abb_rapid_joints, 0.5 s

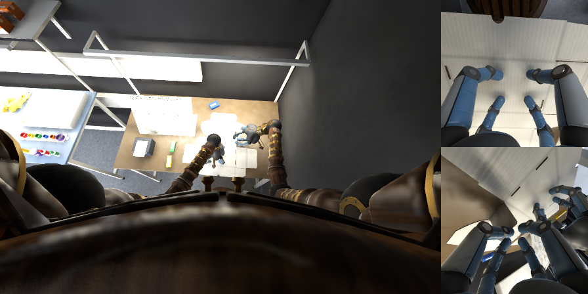R joints 2 3 5 76 42 -84 -100, 549 -103 93, 4 67 -74, 5 74 67, 19, tips 0 -15 174, 24 0 179, 0 24 179, -25 0 179. L joints -22 -4 -6 83 -1 -79 -17, 438 49 19, 0 1 -100, -71 71 1, 74, tips 0 48 178, 45 0 177, 0 -46 177, -46 0 177. Torso joints 692. Base. Head 2 69. Camera 87 0 1111, 36 1 -93, 3 -100 0
T_ROB_R: MoveAbsJ [1.8,2.8,4.8,75.9,42.1,-83.7,-99.9], vmax, fine, tool0;
T_ROB_R: g_MoveTo 19.1;
T_ROB_R: Set_thumb [0.0,-14.6,173.9];
T_ROB_R: Set_index [24.1,0.0,178.8];
T_ROB_R: Set_middle [0.1,24.2,179.0];
T_ROB_R: Set_ring [-24.6,0.1,178.8];
T_ROB_L: MoveAbsJ [-21.9,-4.2,-5.9,83.2,-0.7,-79.3,-17.1], vmax, fine, tool0;
T_ROB_L: g_MoveTo 74.1;
T_ROB_L: Set_thumb [0.0,47.6,177.6];
T_ROB_L: Set_index [45.3,-0.2,177.0];
T_ROB_L: Set_middle [0.0,-46.1,176.9];
T_ROB_L: Set_ring [-45.6,0.0,177.2];
Set_torso [692.1];
Set_base [0.0,0.0,0.0];
Set_head [1.6,68.7];

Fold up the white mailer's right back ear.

T_ROB_R: MoveAbsJ [-5.1,3.7,-1.4,74.7,31.7,-75.1,-87.5], vmax, fine, tool0;
T_ROB_R: g_MoveTo 36.3;
T_ROB_R: Set_thumb [0.0,-31.0,181.7];
T_ROB_R: Set_index [24.5,0.0,179.0];
T_ROB_R: Set_middle [0.0,24.5,179.2];
T_ROB_R: Set_ring [-24.9,0.0,179.0];
T_ROB_L: MoveAbsJ [-21.8,-4.3,-5.7,81.7,-0.4,-77.4,-17.5], vmax, fine, tool0;
T_ROB_L: g_MoveTo 76.3;
T_ROB_L: Set_thumb [0.0,48.6,178.6];
T_ROB_L: Set_index [47.4,-0.2,178.1];
T_ROB_L: Set_middle [0.3,-48.1,178.2];
T_ROB_L: Set_ring [-47.6,0.2,178.3];
Set_torso [690.8];
Set_base [0.0,-0.1,0.0];
Set_head [1.5,68.6];
